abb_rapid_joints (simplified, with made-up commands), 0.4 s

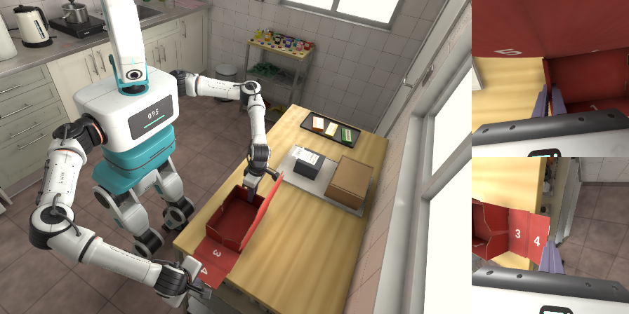R joints 92 45 -114 69 -54 64 -172, 544 -258 20, -3 41 -91, 5 -91 -41, 0. L joints 93 26 -104 82 -86 78 -121, 522 131 44, 1 1 -100, 6 -100 -1, 9. Torso joints 330. Base. Camera 782 -527 932, -35 64 -69, 84 54 8
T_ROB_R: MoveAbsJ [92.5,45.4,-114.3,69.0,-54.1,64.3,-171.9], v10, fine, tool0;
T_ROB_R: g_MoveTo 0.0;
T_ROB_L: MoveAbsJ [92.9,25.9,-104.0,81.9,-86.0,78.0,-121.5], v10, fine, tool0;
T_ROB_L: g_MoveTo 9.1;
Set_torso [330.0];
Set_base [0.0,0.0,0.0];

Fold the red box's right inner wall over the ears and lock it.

T_ROB_R: MoveAbsJ [79.5,47.9,-91.6,68.0,-56.8,70.8,-172.6], v300, fine, tool0;
T_ROB_L: MoveAbsJ [92.5,25.6,-103.5,81.7,-86.0,77.9,-121.3], v10, fine, tool0;
T_ROB_L: g_MoveTo 6.4;
